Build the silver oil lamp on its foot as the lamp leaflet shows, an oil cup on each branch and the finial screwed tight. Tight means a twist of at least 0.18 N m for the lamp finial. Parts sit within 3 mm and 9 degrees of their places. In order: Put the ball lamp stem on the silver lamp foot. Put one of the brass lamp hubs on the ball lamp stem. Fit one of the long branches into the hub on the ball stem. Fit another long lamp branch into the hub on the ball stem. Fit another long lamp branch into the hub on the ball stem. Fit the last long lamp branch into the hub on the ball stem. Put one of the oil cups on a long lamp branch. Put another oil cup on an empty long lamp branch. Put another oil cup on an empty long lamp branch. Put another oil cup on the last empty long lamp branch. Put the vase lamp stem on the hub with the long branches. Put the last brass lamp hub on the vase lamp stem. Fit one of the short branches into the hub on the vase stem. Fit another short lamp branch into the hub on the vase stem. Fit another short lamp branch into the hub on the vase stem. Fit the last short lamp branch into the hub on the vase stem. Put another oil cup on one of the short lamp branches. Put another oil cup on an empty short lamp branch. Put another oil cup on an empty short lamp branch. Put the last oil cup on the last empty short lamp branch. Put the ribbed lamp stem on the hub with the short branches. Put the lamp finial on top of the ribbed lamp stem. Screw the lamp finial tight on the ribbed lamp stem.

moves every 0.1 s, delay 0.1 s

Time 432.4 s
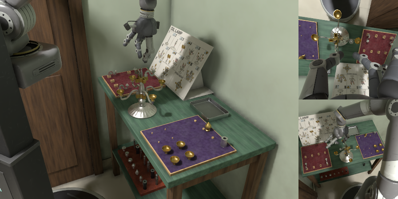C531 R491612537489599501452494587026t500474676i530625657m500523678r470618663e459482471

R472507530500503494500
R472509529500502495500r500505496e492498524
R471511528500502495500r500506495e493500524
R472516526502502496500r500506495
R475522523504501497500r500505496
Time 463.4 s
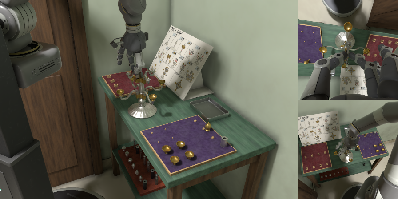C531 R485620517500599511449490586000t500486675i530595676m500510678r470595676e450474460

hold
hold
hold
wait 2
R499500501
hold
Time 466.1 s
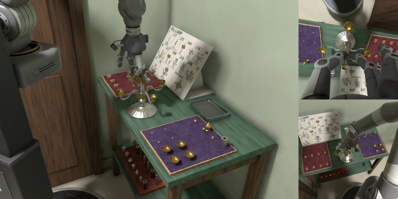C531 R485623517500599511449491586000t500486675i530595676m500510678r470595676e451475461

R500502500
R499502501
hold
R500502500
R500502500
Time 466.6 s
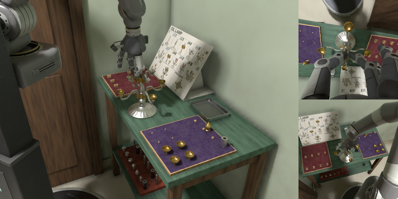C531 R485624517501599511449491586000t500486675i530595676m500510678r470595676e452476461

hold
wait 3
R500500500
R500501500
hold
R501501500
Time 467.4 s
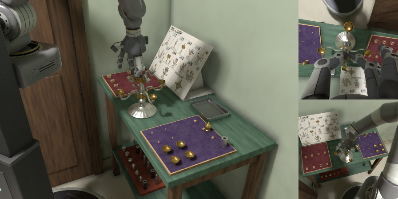C531 R485624517500599511449491586000t500487675i530595676m500510678r470595676e452476462

hold
R500501500
R500500500
hold
hold
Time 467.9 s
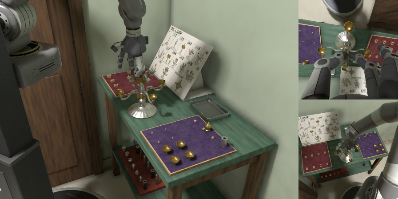C531 R485624517500599511449491586000t500487675i530595676m500510678r470595676e452476462

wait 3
Rt500508497m500489496
Rt500501499m500498499
Rt500499500m500501500
Rt500497500m500502500
Rt500496500m500503500
Rt500494500i500505497m500507500r500505497
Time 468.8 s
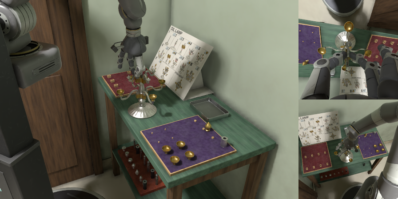C531 R485624517500599511449491586005t500484676i530595676m500513678r470595676e452476462

Rt500490500i500516491m500511500r500516491
Rt500493500i500517491m500509500r500520488
Rt500495500i500520487m500505500r500519488
Ri500515489r500514490
Ri500510492r500509493
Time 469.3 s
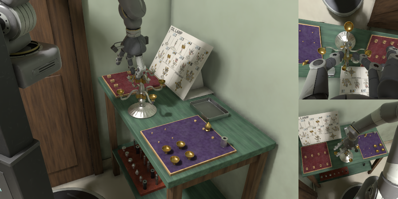C531 R485624517500599511449491586025t500475676i530616664m500523678r470617663e452476462

Ri500505496r500506495
Ri500503498
hold
hold
R500491499
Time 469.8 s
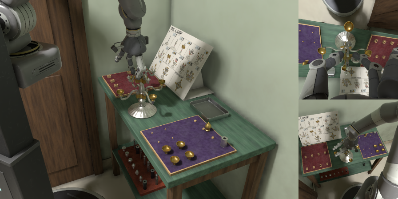C531 R485624517500599511449491586025t500474676i530624658m500523678r470624657e452476462

R500482498i500501499
R499473491498504499500
R501470482495508498500
R505477476495511498500i500502498
R511487471495514499500
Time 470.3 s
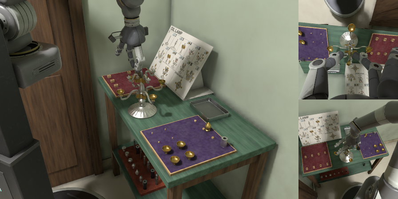C531 R486612511504600506456496590026t500474676i530623658m500523678r470624657e442469460

R516496467497515501500
R519501466499515502500
R519503465499515502500
R517503466499515502500
R517504466499515502500
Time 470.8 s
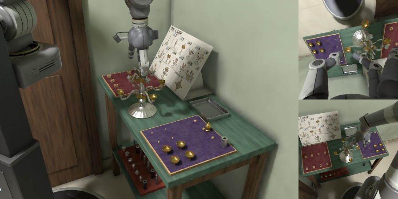C531 R494611493503600502483499599026t500474676i530623659m500523678r470624657e439468456

R517506465499515502500
R518512469500514501500
R520519473500513500500
R522522476499512500500e522517489
R524523477499511500500
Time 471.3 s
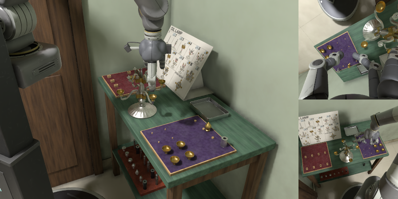C531 R504618476500600501511499599026t500474676i530623659m500523678r470624657e446473450

R525523477500511499500
R525522477500511499500
R524523476500511499500
R523524475500511499500
R523524476499511499500
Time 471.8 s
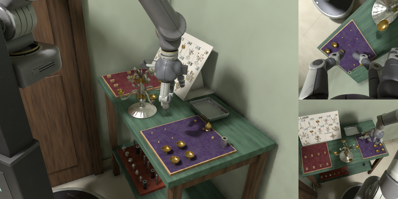C531 R518631463500600501532499595026t500474676i530623659m500523678r470624657e458484444

R522523478499511499500
R519527481500509499500
R515530484500507499500
R511529488500505499500
R509526492500503499500
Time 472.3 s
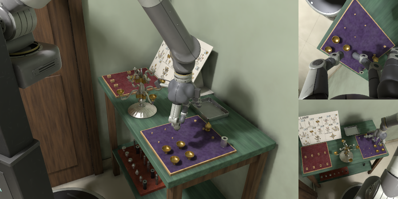C531 R528646452500600501548499588026t500474676i530623659m500523678r470624657e469498440

R506519494500502499500
R504512495
R502506498
hold
R500499500
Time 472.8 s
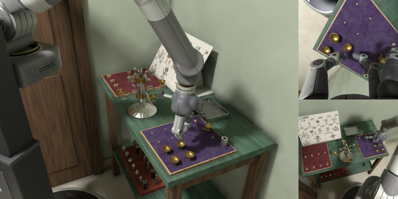C531 R531654450501600501550499587026t500474676i530623659m500523678r470624657e473506438

hold
hold
hold
Rt500497502i500501499m500504501
Rt500482506i500493505m500519505
Rt500457506i500485511m500540505
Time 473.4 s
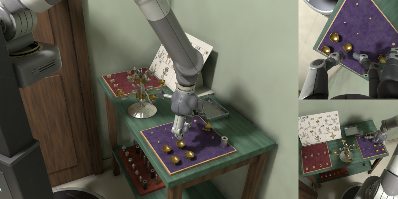C531 R531654449501600501550499587030t500473677i530622660m500526679r470624657e473505439

Rt500441500i500478514m500556500
Rt500449494i500484509m500543496
Rt500470493i500493503m500528494
Rt500487495
hold
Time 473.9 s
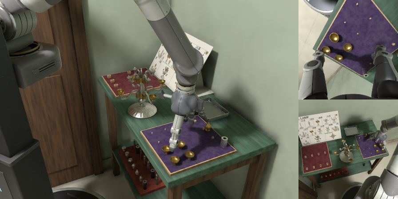C531 R531654449501600501550499587152t500411677i530591680m500587679r470624657e473505439

hold
R500501500t500507499i500492498m500492499
R500503500500501500500t500511500i500489498m500488500
R501504500t500510499i500490497m500490499
R501505500t500509499i500495497m500489499
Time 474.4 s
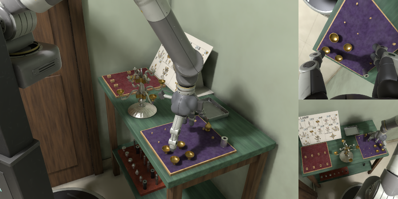C531 R531655449501600501551499586140t500417677i530579680m500580679r470624657e473506439

R500505500499500501500t500507499i500491499m500489500
R500504499t500507500i500489500m500488500
R500504499t500507500i500488500m500488500
R500505499t500507500i500488500m500488500
R500505500t500507500i500488500m500488500
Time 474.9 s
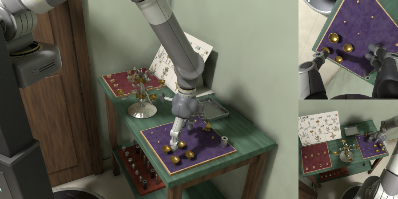C531 R531657449500600500551500586111t500428676i530565678m500562678r470624657e475508439

R500505500t500508500i500488500m500488500
R500505500t500509500i500488500m500488500
R500504500t500510500i500488500m500488500
R501502500t500510500i500488500m500488500
R501501500t500510500i500488500m500488500
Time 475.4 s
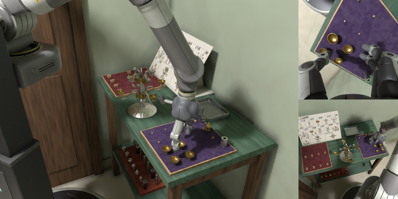C531 R531660449500600500551500586081t500440676i530546678m500544678r470624657e476510439

Rt500510500i500488500m500495500
Rt500511500i500495500m500495500
R500500500t500511500i500495500m500496500
Rt500512500
Rt500512500
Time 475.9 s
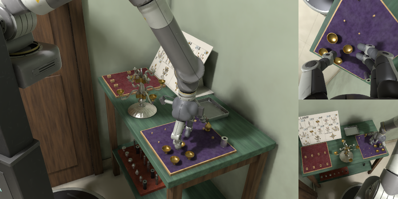C531 R532660449500600500551500586056t500455676i530534678m500534678r470624657e476510439

Rt500503499i500496499m500497499r500499501
Rt500503499i500499500m500499500r500501500
Rt500504499i500498500m500498500r500500501
Rt500504500i500502500m500501500r500500499
R500501500t500504500i500498500m500498500r500499500
R500503500t500501500i500501500m500501500r500501499
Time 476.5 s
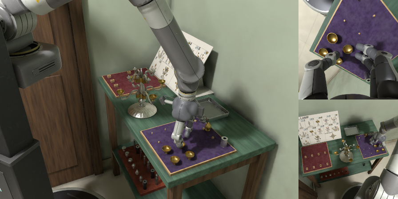C531 R532660449500600500551500586044t500464676i530531678m500531678r470623658e476510439

R500505499i500501500
R500506499
R499506500m500501500
R499507500
R499507500
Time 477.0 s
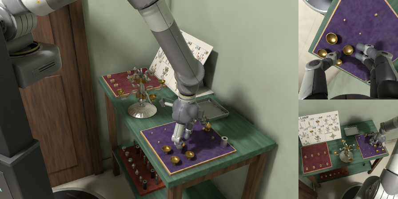C531 R532663449500600500551500586044t500465676i530532678m500532678r470625657e477512439

R499506501
R499505500
R500504500
R500503500
R500502501
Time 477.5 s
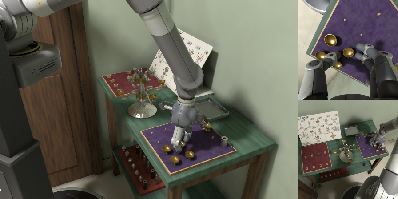C531 R531666449500600500551500586044t500465676i530532678m500532678r470625657e478515439

hold
R500501500
hold
R500500500
Rt500504500i500496500m500496500
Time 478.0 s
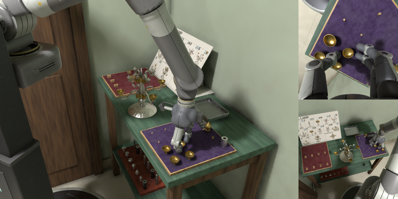C531 R531667449500600500551500586044t500465676i530532678m500532678r470625657e478515440

Ri500495500
Rt500505500m500496500
Rt500504500i500495500m500496500
Rt500504500i500495500m500496500
Rt500504500i500495500m500496500
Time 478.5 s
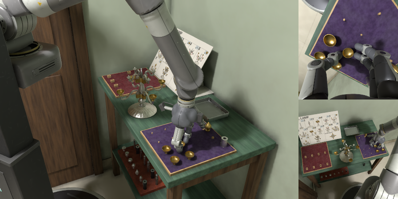C531 R531667449500600500551500586032t500471676i530525678m500526678r470625657e478515440

Rt500504500i500495500m500496500
Rt500504500i500495500m500496500
Rt500504500i500495500m500496500
Rt500499500i500495500m500501500
Ri500495500m500501500
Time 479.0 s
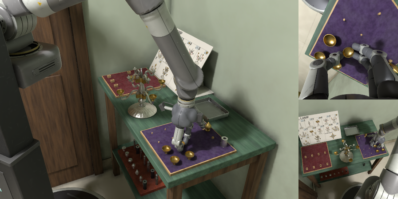C531 R531667449500600500551500586024t500475676i530519678m500522678r470625657e478515440

Ri500495500
Rt500502500i500500499m500498500
Rt500506499i500499499m500496499r500496504
Rr500493506
Rt500504499m500498499r500493506
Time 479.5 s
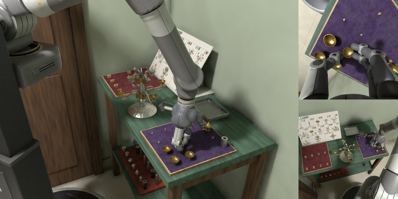C531 R531667449500600500551500586024t500475676i530516678m500522678r470623658e478515440

Ri500498499m500497499r500492506
Rt500504499i500497499m500496499r500492506
Rr500492506
Rt500505498r500492505
Ri500497499m500496499r500492505
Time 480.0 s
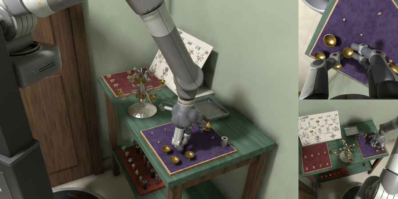C531 R531667449500600500551500586023t500476676i530516678m500522678r470611668e478515440

Rr500493504
Rt500504499r500493504
hold
Rr500496502
hold
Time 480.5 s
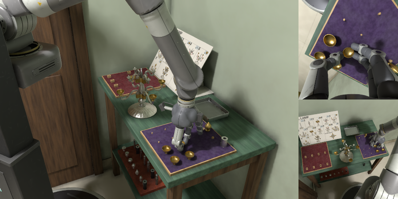C531 R531667449500600500551500586023t500476675i530516678m500522678r470600674e478515440

Rr500497501
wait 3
R500499500
R500498499t500503499r500503499
R500496499i500498499m500497499r500505498
R500495499r500506497
R500494500t500502500i500498500r500506497
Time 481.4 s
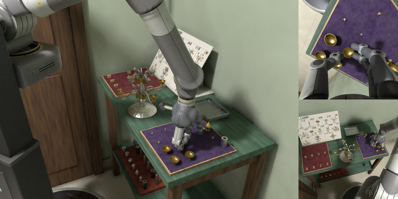C531 R531666449500600500551500586023t500476675i530516678m500522678r470601674e478515439

R500492500r500506497e496495495
R500488501i500499500r500505497e495492495
R499483500500501500500t500503499e493487498
R499475501m500498500r500502498e490481499
R499468502501501500500e487476500
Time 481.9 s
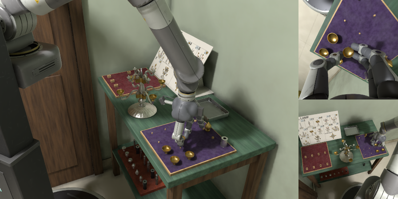C531 R531657449501600500552500586023t500475676i530516678m500522678r470608669e475508438

R495467506501502500500e486474503
R492469512500502500500e486475507
R490472517500503501500
R490472520500503501500
R489471520500503500500t500503499i500498499m500496499r500499501
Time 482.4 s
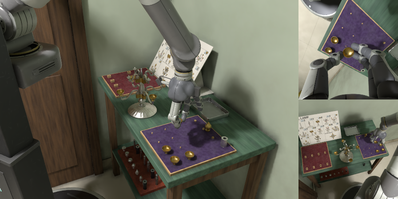C531 R528642455501600501555499583023t500476676i530516678m500522678r470609668e468497441

R488470519500503500500
R488470519500503501500
R489470520500503501500m500497499r500501500
R490471521500503501500r500501500
R489474522500503501500t500504499i500498500m500496499r500499501
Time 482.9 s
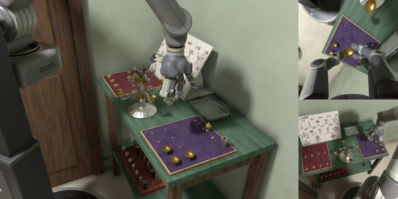C531 R521623467501600500560499580023t500476676i530516678m500522678r470610669e457481449

R487479525500504501500r500500499
R484484528500504500500t500503499m500497499r500501499
R484487529500504500500r500501499
R484487529500505501500r500499500
R484486529501505501500r500499500
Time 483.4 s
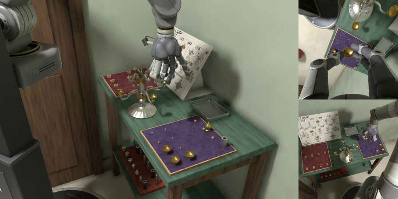C531 R514615481501600500566499575023t500476676i530516678m500522678r470609669e450475456

R484486529501504500500r500501500e487490509
R484486528500504500500
R483488528500504501500
R485492531500504501500r500500499
R486497533500503500500r500502498
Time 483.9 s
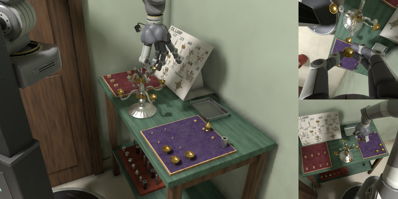C531 R504607498501600500572499569023t500476676i530516678m500522678r470610669e442469465

R485500534500503500500r500500499
R484501534501503501500m500496499r500499501
R483501533501503500500r500497502
R483501531500503500500r500497502
R482500531500503500500i500498499
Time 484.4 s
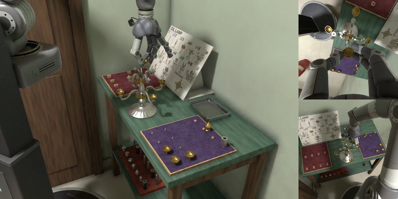C531 R496608515501600500576499565023t500476676i530516678m500522678r470609669e441469472

R481501531501503500500
R481505530r500498501
R482509528i500498499
R486515521e508507512
R492518513i500499500m500497499r500501499e512509510
